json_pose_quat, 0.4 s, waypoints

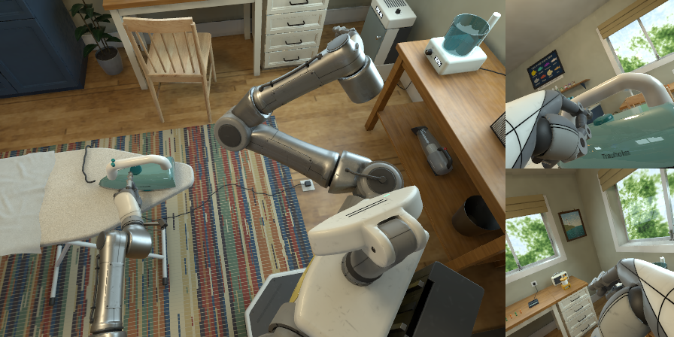R 381 -459 1360, 79 -24 -56, -15 -97 21, 104, tips 9 -10 133, 25 112 135, 7 113 135, -11 113 131. L 735 70 943, 49 -48 -73, -73 24 -64, 0, tips 27 -85 103, 30 -114 134, 5 -44 70, -11 -41 63. Camera 125 247 1925, 29 -42 -86, -82 -57 0
{"right": {"position": [0.381, -0.459, 1.360], "rotation": [0.129, 0.884, -0.019, 0.449], "gripper": 0.104, "thumb": [0.009, -0.010, 0.133], "index": [0.025, 0.112, 0.135], "middle": [0.007, 0.113, 0.135], "ring": [-0.011, 0.113, 0.131]}, "left": {"position": [0.735, 0.070, 0.943], "rotation": [0.082, -0.505, 0.782, -0.357], "gripper": 0.000, "thumb": [0.027, -0.085, 0.103], "index": [0.030, -0.114, 0.134], "middle": [0.005, -0.044, 0.070], "ring": [-0.011, -0.041, 0.063]}}

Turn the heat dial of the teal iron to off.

{"right": {"position": [0.381, -0.459, 1.361]}, "left": {"position": [0.750, 0.057, 0.927], "rotation": [0.083, -0.505, 0.781, -0.358], "index": [0.031, -0.119, 0.132], "middle": [0.006, -0.043, 0.069]}}
